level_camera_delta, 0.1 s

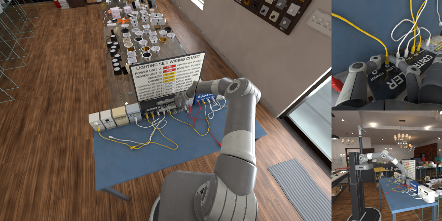R 42 919 659, -57 82 -8, -80 -57 -18, 5, tips 0 -15 175, 30 127 155, 0 14 177, -30 126 156. Base. Head 5 54. Camera 970, 0 81 59, 100 0 0

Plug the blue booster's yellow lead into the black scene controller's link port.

R499500501500500500495t500521489i500499501m500467482r500500500 B500500500
